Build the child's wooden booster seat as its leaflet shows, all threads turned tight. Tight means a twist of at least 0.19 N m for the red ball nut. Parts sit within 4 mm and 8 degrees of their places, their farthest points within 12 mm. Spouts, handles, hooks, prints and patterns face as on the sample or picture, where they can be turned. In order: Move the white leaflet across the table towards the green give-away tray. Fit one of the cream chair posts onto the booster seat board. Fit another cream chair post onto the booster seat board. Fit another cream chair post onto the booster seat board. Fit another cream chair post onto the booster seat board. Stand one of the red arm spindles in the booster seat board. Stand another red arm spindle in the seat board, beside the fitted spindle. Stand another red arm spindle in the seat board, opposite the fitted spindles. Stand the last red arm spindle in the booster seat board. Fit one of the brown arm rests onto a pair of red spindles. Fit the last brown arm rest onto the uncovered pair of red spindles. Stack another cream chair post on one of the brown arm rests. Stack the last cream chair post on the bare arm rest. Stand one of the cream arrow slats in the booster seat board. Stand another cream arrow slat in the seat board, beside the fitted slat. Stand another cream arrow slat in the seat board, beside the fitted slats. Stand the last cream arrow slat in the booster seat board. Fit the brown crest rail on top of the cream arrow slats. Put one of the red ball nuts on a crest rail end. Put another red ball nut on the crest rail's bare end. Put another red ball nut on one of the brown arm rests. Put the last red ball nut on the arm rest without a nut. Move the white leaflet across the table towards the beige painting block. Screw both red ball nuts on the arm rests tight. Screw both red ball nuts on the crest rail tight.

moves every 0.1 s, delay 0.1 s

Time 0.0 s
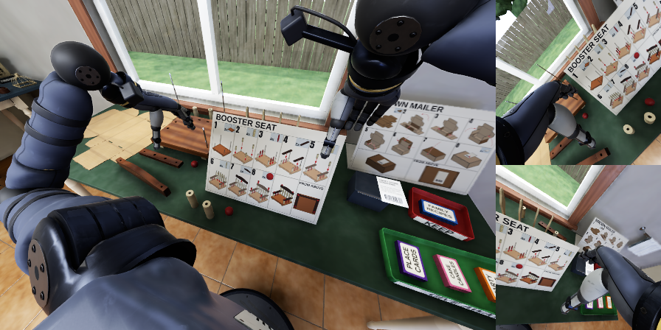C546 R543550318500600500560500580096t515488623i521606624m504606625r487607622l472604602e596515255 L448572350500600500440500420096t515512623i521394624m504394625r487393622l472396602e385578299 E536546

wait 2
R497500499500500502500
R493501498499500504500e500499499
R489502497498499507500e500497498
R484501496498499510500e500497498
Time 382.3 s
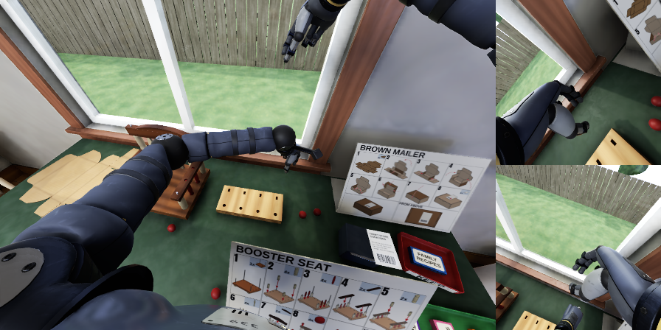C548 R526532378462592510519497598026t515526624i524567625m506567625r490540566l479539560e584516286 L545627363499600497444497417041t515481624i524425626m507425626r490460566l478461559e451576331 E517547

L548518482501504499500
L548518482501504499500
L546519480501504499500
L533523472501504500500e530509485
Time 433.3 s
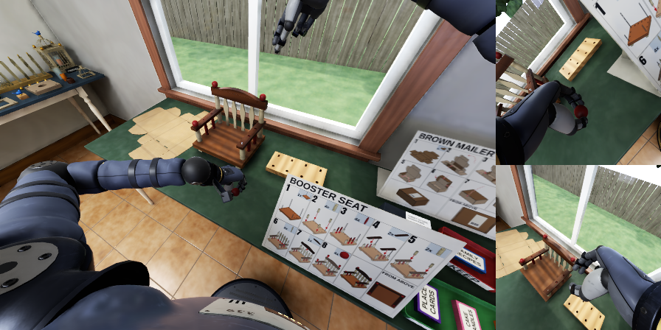C549 R520532379462592508514497599026t515526624i524567625m506567625r490540566l479539560e582515290 L488633336500600500426500433023t515472624i524435625m506434625r490457556l478458551e390578305 E514549

L490474545
L491474544t501489497m500505498
L491473544500501500500t501487497i499506498m500506498
L491474544t502486497i499507498
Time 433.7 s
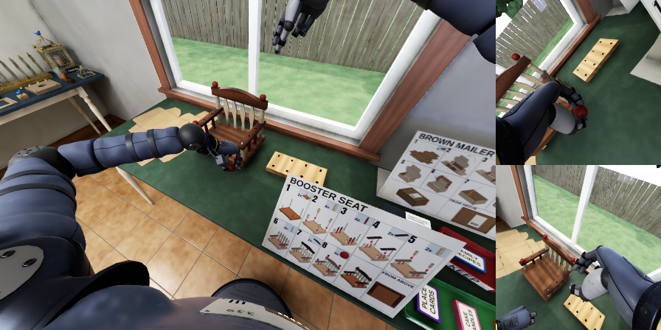C549 R520532379462592509514497599026t515526624i524567625m506567625r490540566l479539560e582515290 L483620359500600500425500434023t515472624i524435625m506434625r490457556l478458551e392569310 E514549

L491474545
L490474544
L491474545501501500500
L495477544
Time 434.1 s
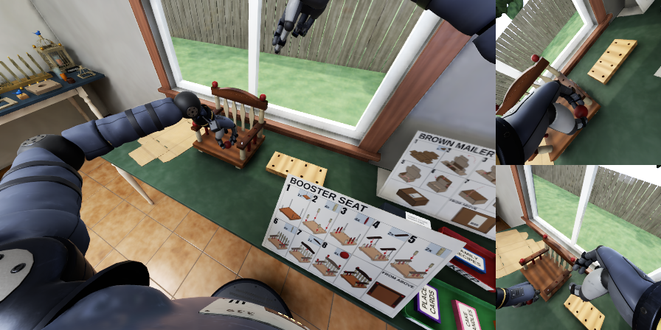C549 R520532379462592509514497599026t515526624i524567625m506567625r490540566l479539560e582515290 L479609379500600500424500435023t515472625i524435625m506434625r490457556l478458551e397566315 E514549

L510489539e527493520
L525504532e535499522
L533516521501501500500
L533525511
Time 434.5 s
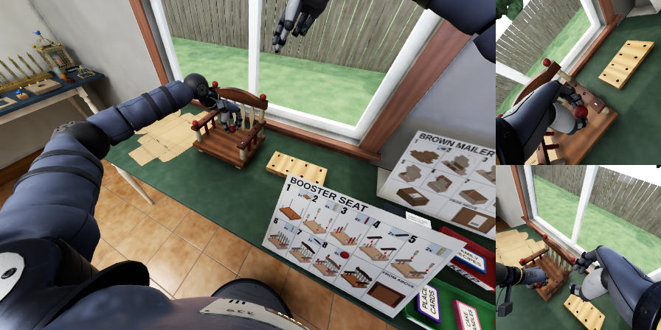C549 R520532379462592509514497599026t515526624i524567625m506567625r490540566l479539560e582515290 L486607392500600500424500435023t515472625i524435625m506434625r490457556l478458551e407564322 E514549

L522525504
L509520500
L502511499t501489497i499506498
Lt500491498i499505499m500504499
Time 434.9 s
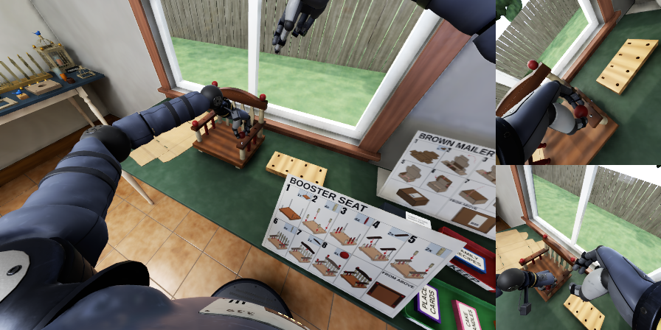C549 R520532379462592508514497599026t515526624i524567625m506567625r490540566l479539560e582515290 L494617394500600500424500436023t515472625i524435625m506434625r490457556l478458551e416569325 E514549

hold
hold
hold
hold
hold
